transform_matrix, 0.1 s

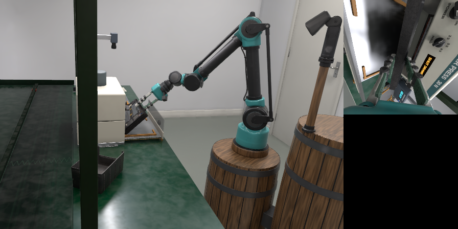R 736 306 141, 47 57 -67, 32 60 74, 30. Camera -478 1363 680, 64 -69 -34, -71 -69 8
matrix: -0.822 0.321 0.471 0.736 0.561 0.597 0.573 0.306 -0.098 0.735 -0.671 0.141; gripper: 0.030

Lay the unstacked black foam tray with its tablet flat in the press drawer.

matrix: -0.828 0.322 0.460 0.737 0.554 0.598 0.579 0.307 -0.089 0.734 -0.674 0.143; gripper: 0.070
